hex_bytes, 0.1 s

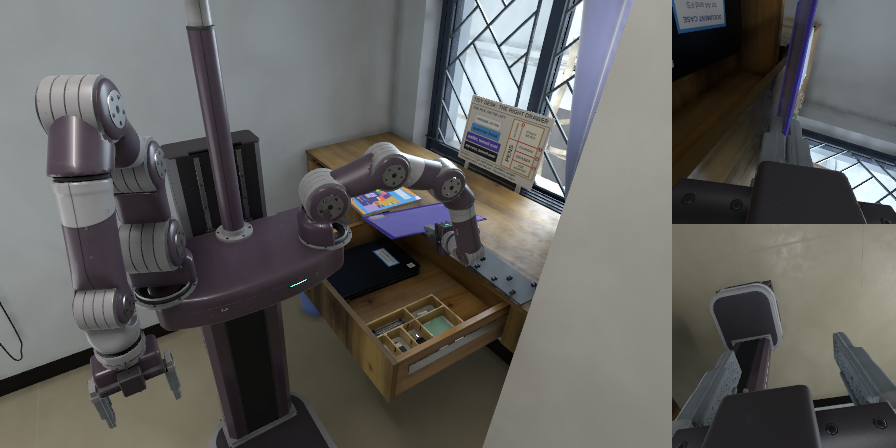R -333 631 427, 0 100 -1, -86 -1 -51, 94. L 309 751 1148, -32 26 91, -8 -97 25, 5. Base. Camera 1696, 0 54 84, 100 1 0

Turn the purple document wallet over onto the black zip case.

8008008008008008000007FD8567F78297FE801FFF800800800
